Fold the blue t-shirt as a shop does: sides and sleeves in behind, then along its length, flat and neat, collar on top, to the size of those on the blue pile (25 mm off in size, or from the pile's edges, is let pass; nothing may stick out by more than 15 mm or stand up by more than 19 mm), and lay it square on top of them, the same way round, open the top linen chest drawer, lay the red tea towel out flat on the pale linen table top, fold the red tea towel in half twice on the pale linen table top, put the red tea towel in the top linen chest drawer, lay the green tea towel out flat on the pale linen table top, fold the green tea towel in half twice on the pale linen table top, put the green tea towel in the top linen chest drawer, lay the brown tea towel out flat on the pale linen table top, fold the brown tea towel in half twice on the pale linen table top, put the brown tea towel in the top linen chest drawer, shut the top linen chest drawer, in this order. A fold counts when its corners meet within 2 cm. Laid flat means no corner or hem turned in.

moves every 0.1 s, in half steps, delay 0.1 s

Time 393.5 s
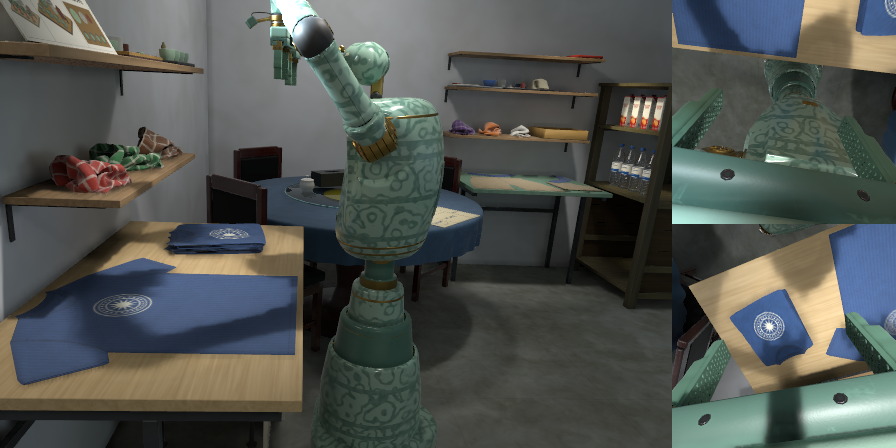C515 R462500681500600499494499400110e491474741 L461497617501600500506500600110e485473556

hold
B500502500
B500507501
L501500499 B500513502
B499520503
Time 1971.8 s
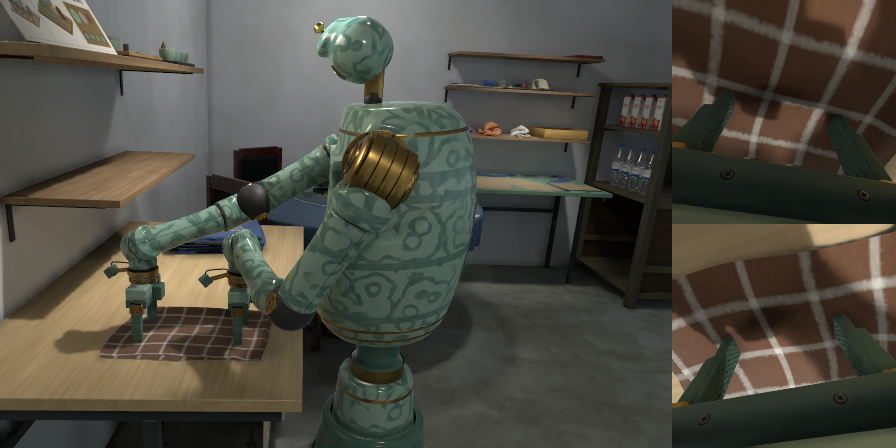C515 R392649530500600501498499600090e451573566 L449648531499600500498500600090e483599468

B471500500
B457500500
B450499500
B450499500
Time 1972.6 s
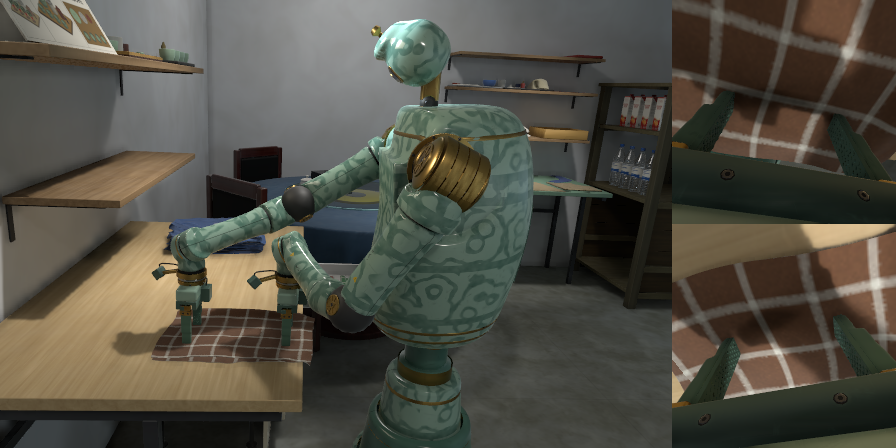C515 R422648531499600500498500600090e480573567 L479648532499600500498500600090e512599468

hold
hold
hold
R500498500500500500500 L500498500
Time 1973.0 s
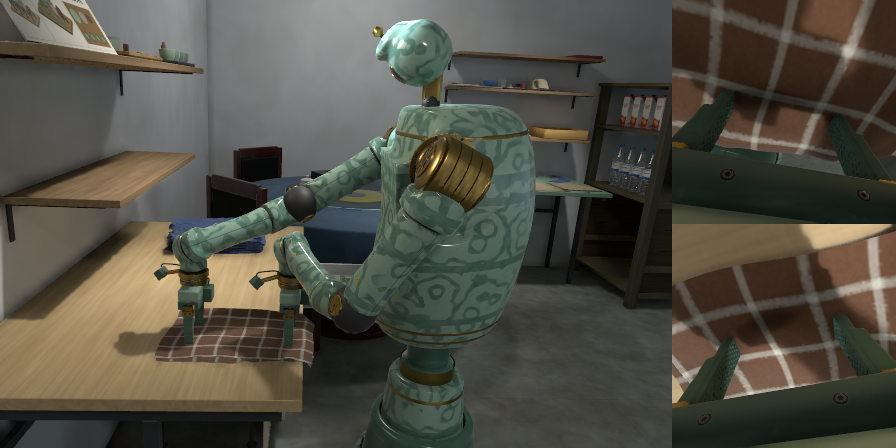C515 R421649531500600500498500600090e480573567 L479648532499600500498500600090e512599469

hold
hold
hold
R501496499
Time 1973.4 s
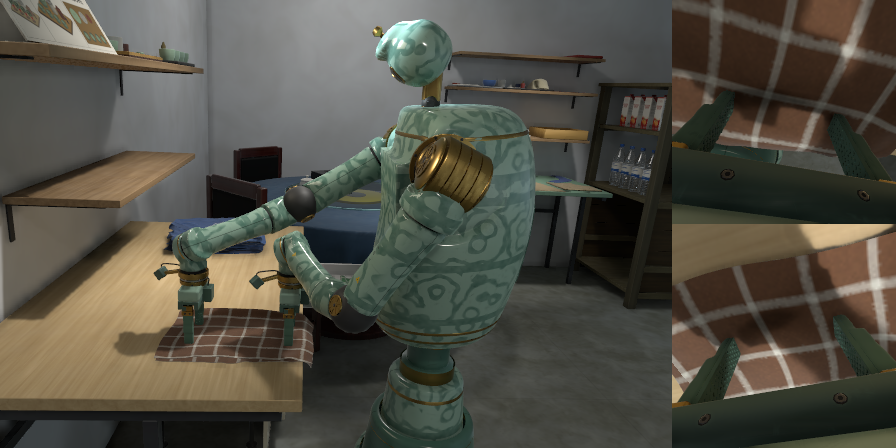C515 R421648531500600501498499600090e480573567 L479648532500600500499500600090e512599469

R501486501 L500488500
R501474501 L500476500
R501468501 L501468501500498500500
R501466501500502500500 L503468497500500500500
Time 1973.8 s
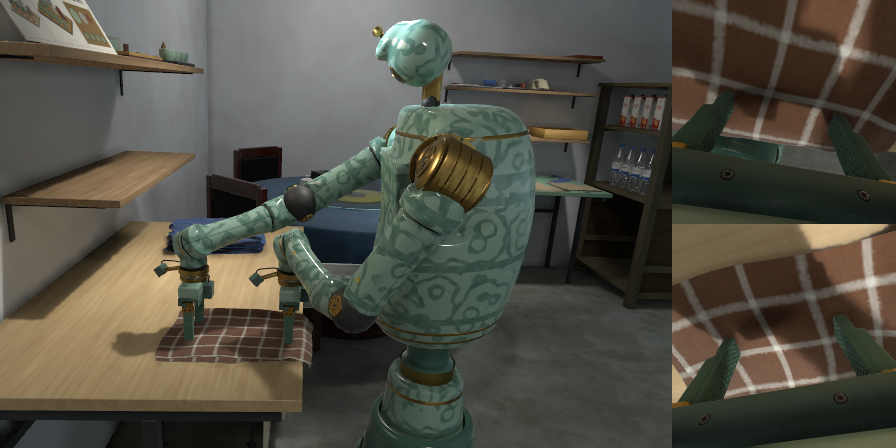C515 R421645531500600500498500600090e480573570 L478645532500600500498500600090e513599469

R499464507499512499500 L498466482500512500500
R496464513499524499500 L492464465500524500500
R496464516500530500500 L488462458499530499500
R498464517500530500497 L488462458499532499497
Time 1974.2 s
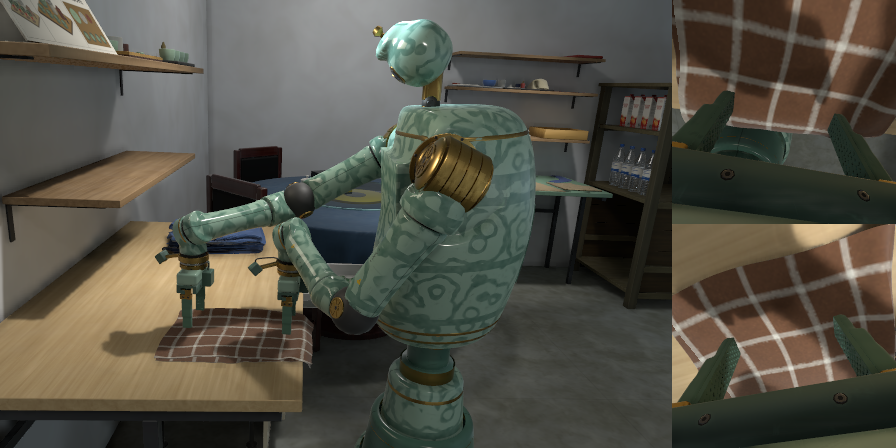C515 R420637533500600500510500600090e479572575 L477638527499600501509499600090e512600466

R500462517499530499497 L486464457500532500500e469490457
R502462516500530497500 L483464457500530500500e452480446
R503464514501530499500 L483464457499530499500e446472446
R503464514500530500500 L482464458499530499500e446466446
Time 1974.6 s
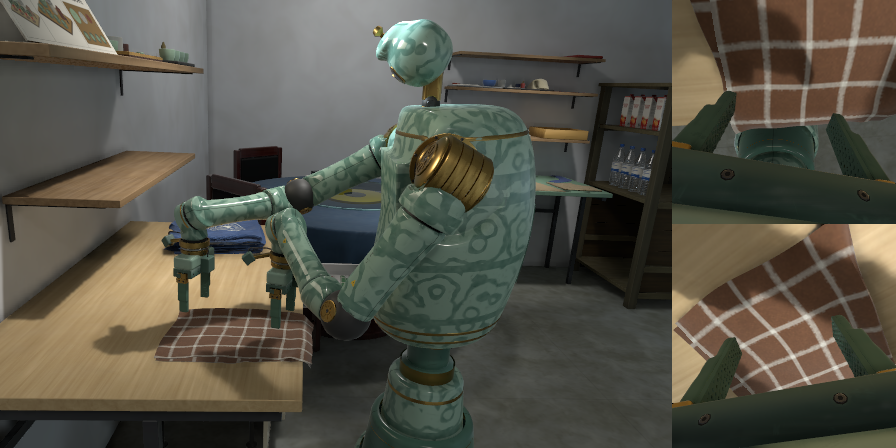C515 R420630536500600500532500595087e478570580 L474630518499600501531499595087e504597455

R506466514499530499500 L481466459499530499500e449460446
R507468515500530497500 L478466460499530499500e452458449
R510468512501530499500 L475468460500530500500e458460452
R512470511500530500500 L476470461500530500497e463460454
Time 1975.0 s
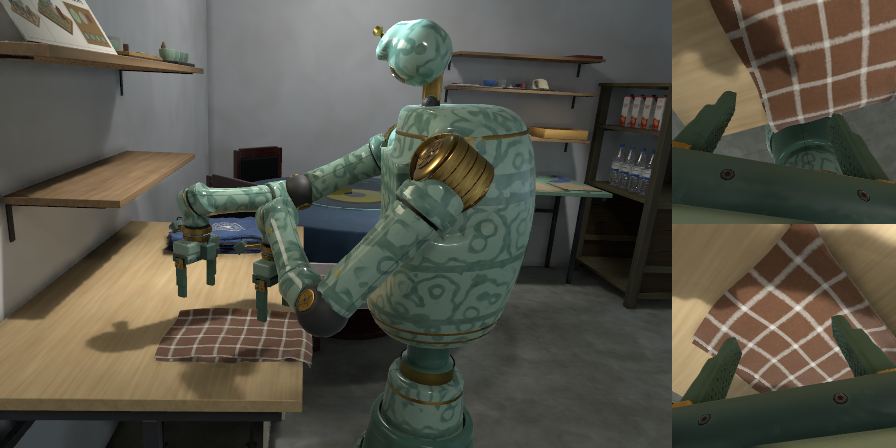C515 R421623539500600500552500585087e478568585 L470623510500600500552500586087e495588444

R512470511499530499500 L475468462499530499497e468458458
R513470510499530499497 L474470464499530499500e472460463
R513472507501530499500 L472472465500530500500e474462464
R516476507501530499500 L471474467500530500500e479466467
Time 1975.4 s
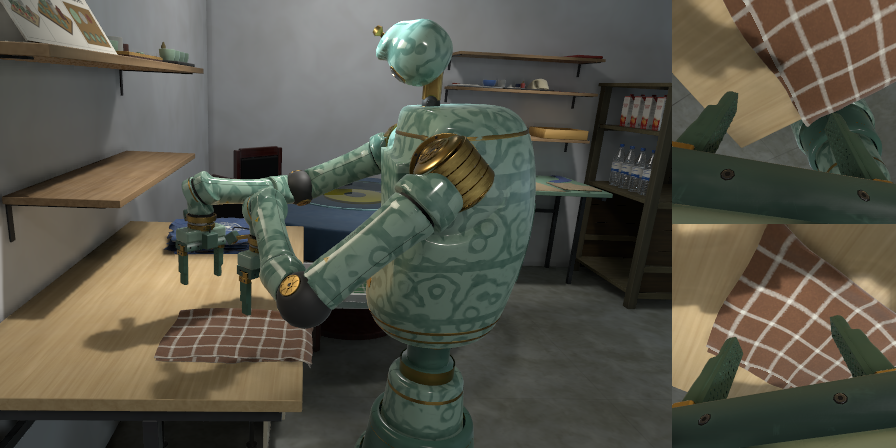C515 R424616541499600500570501571084e478566589 L464616502500600500570500572084e488580436

R517476505499530499500 L469476468500530500500e487474476
R517476505499530499500 L471478470500530500500
R518480504500528497500 L468478470500530500500e491480480
R518482501501528499500 L467480471500530500497e488474481
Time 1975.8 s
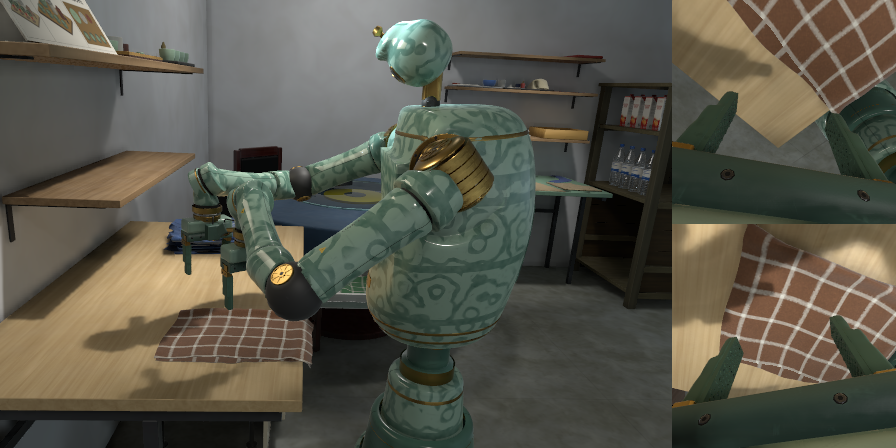C515 R427611542500600500584501554084e478564594 L458611495500600500584500554084e486575431

R520484499500530500500 L465482473500528500500
R521484498499530499497 L465484475500530500500
R521486498499530499500 L467486477499530501500
R521488495500530497500 L465488478499530501500
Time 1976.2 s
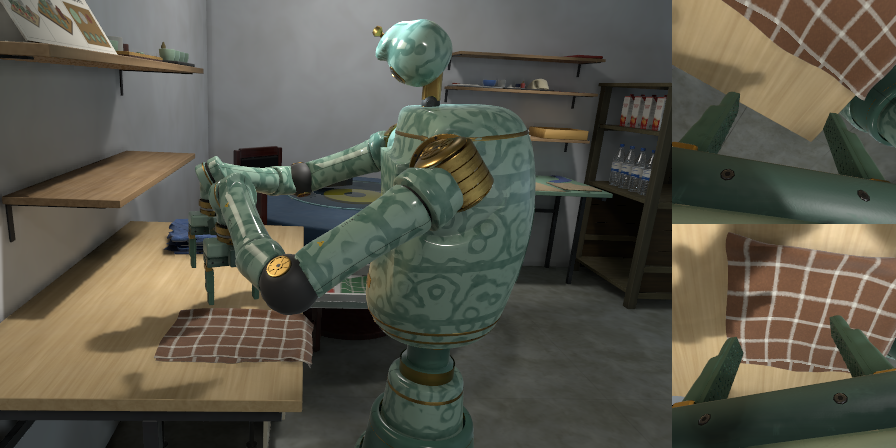C515 R431608542500600500594501534081e478562597 L450608489500600501594499534081e485572429

R522490494501530499500 L464492480500530500500
R522492491500530500500 L464494483500530500500
R522494491499530499500 L466496484499530501500e493488502
R521496490499528499500 L467496485499528501500e490482499
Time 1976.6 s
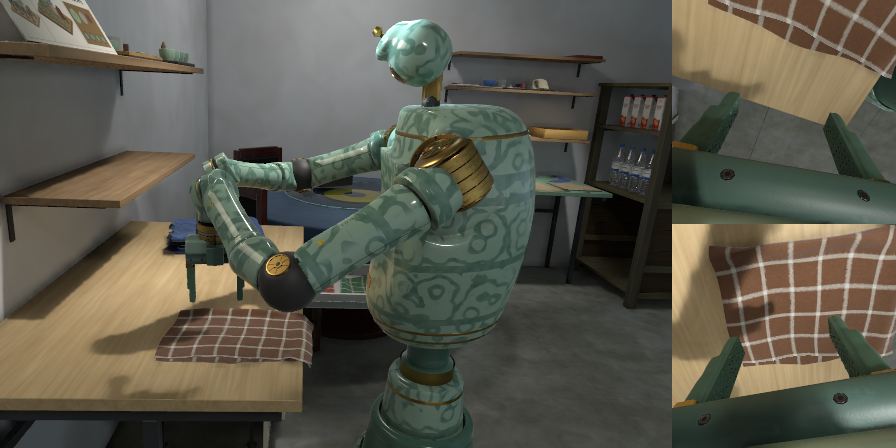C515 R435606541499600500599501512081e478560599 L443606485501600500599499512081e484571430

R514498494 L479496491e494488497
R506500497501506499500 L494498497501506501500
hold
R500500500500500500500
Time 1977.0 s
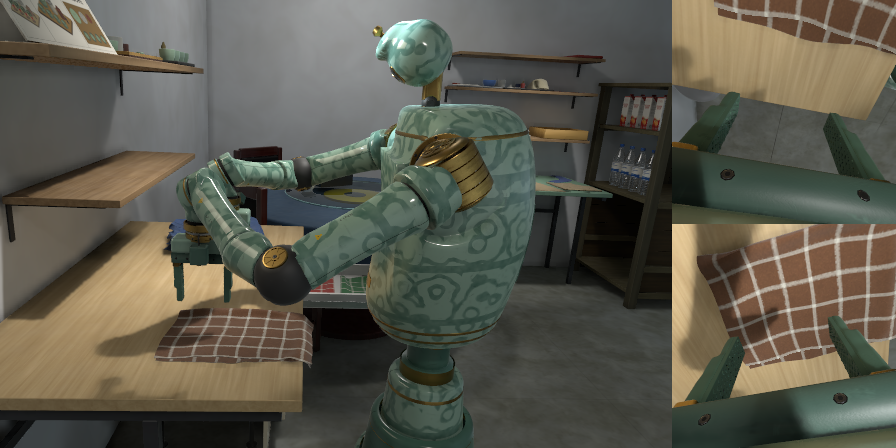C515 R438606540500600500600500501081e478559599 L439606483500600500600500502081e483569430

hold
hold
R503498500 B499500500
B494496500
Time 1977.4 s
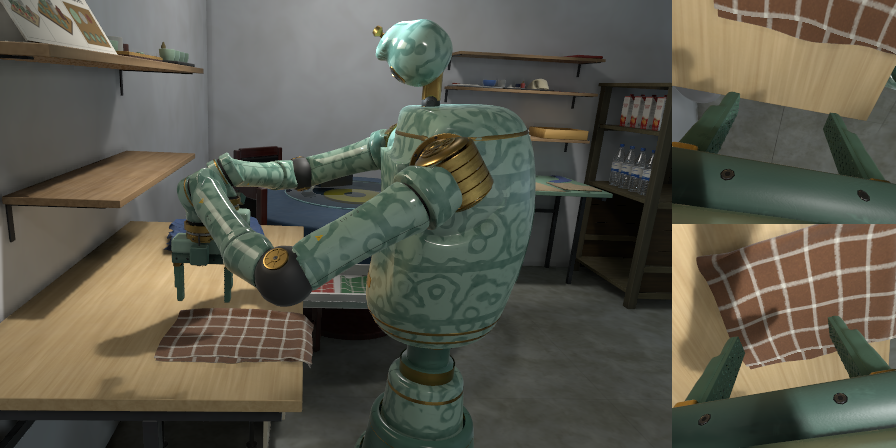C515 R438606540500600500600500502081e478559599 L439606483500600500600500502081e483570430

B486490500
B477483501
B469477501
B463473501
